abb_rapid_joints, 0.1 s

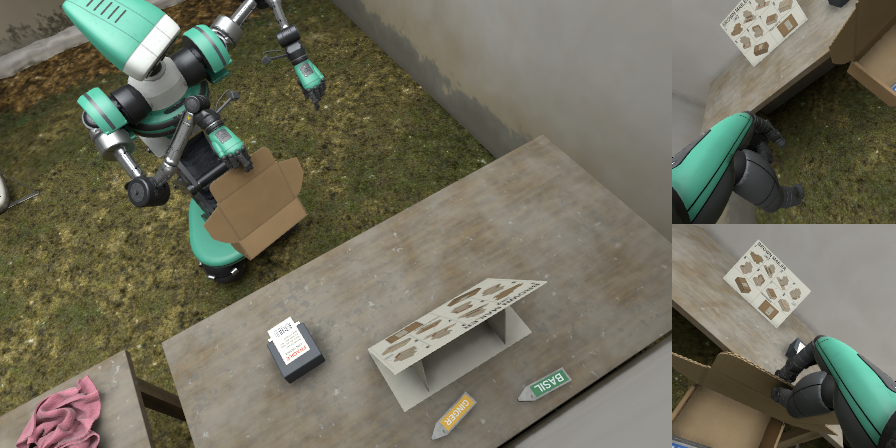R joints 77 10 -50 110 19 -114 57, 532 7 1059, 24 -2 -97, 97 -6 24, 0, tips 17 39 124, 25 50 126, 9 51 125, -10 43 56, -22 42 50. L joints 63 110 -42 131 95 -56 19, 418 354 998, 0 1 -100, -98 18 0, 36, tips 15 -12 124, 15 -82 126, 7 -44 74, -10 -41 66, -21 -39 60. Torso joints 199. Base. Camera 1425 -276 2049, -46 28 -84, 67 73 -13
T_ROB_R: MoveAbsJ [77.5,10.5,-49.5,109.8,18.7,-113.8,56.6], vmax, fine, tool0;
T_ROB_R: g_MoveTo 0.0;
T_ROB_R: Set_thumb [16.7,38.5,124.2];
T_ROB_R: Set_index [24.8,49.9,125.6];
T_ROB_R: Set_middle [8.8,51.2,125.2];
T_ROB_R: Set_ring [-10.0,43.3,55.7];
T_ROB_R: Set_little [-22.1,42.1,50.4];
T_ROB_L: MoveAbsJ [62.6,110.0,-42.2,130.6,94.8,-55.8,19.0], vmax, fine, tool0;
T_ROB_L: g_MoveTo 35.9;
T_ROB_L: Set_thumb [15.1,-11.8,124.2];
T_ROB_L: Set_index [15.2,-81.8,125.7];
T_ROB_L: Set_middle [6.6,-43.6,73.8];
T_ROB_L: Set_ring [-9.8,-40.8,66.4];
T_ROB_L: Set_little [-21.0,-39.4,59.9];
Set_torso [199.3];
Set_base [0.0,0.0,0.0];

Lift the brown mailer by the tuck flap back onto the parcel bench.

T_ROB_R: MoveAbsJ [86.5,11.1,-50.5,106.5,26.7,-114.9,59.1], vmax, fine, tool0;
T_ROB_R: Set_thumb [19.8,71.0,107.9];
T_ROB_R: Set_index [19.4,35.3,118.5];
T_ROB_R: Set_middle [5.5,40.2,119.3];
T_ROB_R: Set_ring [-10.1,43.5,55.5];
T_ROB_R: Set_little [-21.4,41.2,50.8];
T_ROB_L: MoveAbsJ [62.6,110.2,-42.3,130.6,94.9,-55.7,18.9], vmax, fine, tool0;
T_ROB_L: g_MoveTo 36.0;
T_ROB_L: Set_index [15.2,-82.0,125.7];
T_ROB_L: Set_middle [6.6,-43.6,73.9];
T_ROB_L: Set_little [-20.8,-39.5,60.0];
Set_base [0.1,0.0,0.0];
